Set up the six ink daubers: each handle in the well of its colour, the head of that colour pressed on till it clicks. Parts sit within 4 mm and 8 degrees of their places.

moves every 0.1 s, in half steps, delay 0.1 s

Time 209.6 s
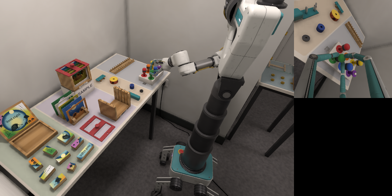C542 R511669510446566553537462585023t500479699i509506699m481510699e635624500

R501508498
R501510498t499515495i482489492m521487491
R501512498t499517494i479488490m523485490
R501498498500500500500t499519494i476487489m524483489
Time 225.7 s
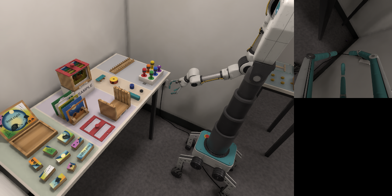C542 R562748552457585531516473595046t500470699i526515699m475515699e663641493

hold
hold
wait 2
R501500498
R501506498e501508507
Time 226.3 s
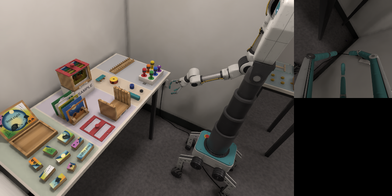C542 R563748552457585531516473595046t500470699i526515699m475515699e663641493

R501514498e501516507
R500524500e502528505
R500532500e501536503
R501540498e501544503
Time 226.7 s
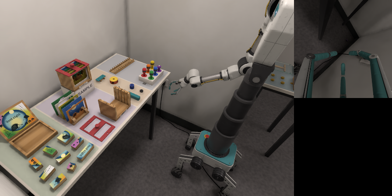C542 R563752552457585531516473595046t500470699i526515699m475515699e663644493

R499548497e499550502
R499556497e496554503
R501564498e492556503
R501562498e493556501
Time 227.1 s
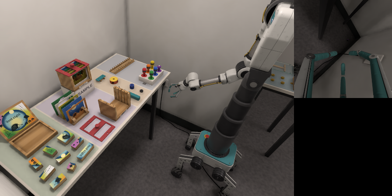C542 R563761552457585531516473595046t500470699i526515699m475515699e663653493

R501560498e495556502
R502556496e499556502
R502554496e501556503
R501554498e501556503
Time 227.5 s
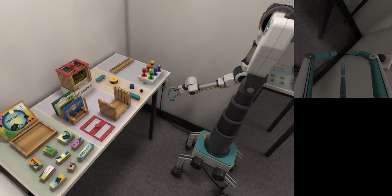C542 R563771552457585531516473595046t500470699i526515699m475515699e662662493

R501554498e501556503
R501552498e501556503
R501554498e499556502
R504554497e501556503
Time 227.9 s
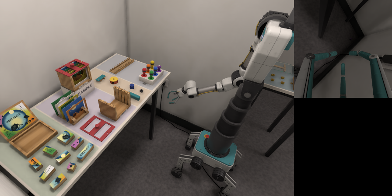C542 R563780552457585531516473595046t500470699i526515699m475515699e662671493

R504552497e501556503
R502550496e501554503
R501550498e501554503
R501550498e501554503
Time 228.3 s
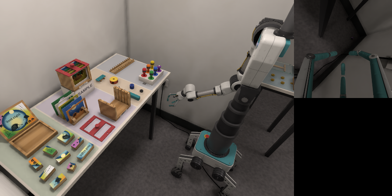C542 R563789552457585531516473595046t500470699i526515699m475515699e663679493

R501552498498500499500e501554503
R503552499e501556503
R504552497e501556503
R503552499e502556501
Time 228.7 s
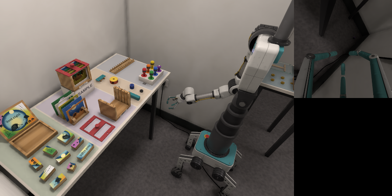C542 R564798552457585530515474595046t500470699i526515699m475515699e663688494

R501554498e499556502
R501554498e499556502
R501554498e501556503
R501552498e503556504
